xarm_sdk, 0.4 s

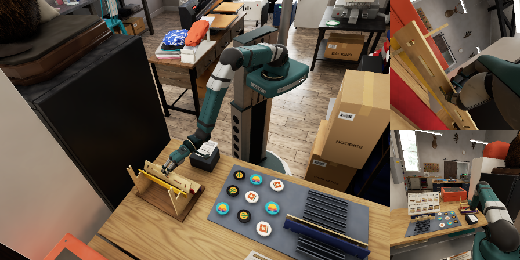R 178 -742 1020, -5 -74 -67, 31 -65 69, 1, tips 15 40 123, 23 56 124, 7 56 124. Base. Camera 831 -872 1845, -67 31 -68, 52 84 -13
arm.set_servo_cartesian([178.1, -741.9, 1020.0, 134.1, 15.2, 10.5])
arm.set_gripper_position(9)
arm.move_thumb(15.5, 40.2, 122.9)
arm.move_index(23.0, 56.2, 124.4)
arm.move_middle(6.7, 56.1, 124.3)
base.move(0.0, 0.0, 0.0)

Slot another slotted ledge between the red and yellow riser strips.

arm.set_servo_cartesian([178.5, -742.1, 1018.6, 133.0, 15.2, 10.1])
arm.set_gripper_position(0)
arm.move_thumb(16.5, 56.2, 116.9)
arm.move_index(22.1, 48.5, 121.4)
arm.move_middle(5.7, 48.1, 120.3)
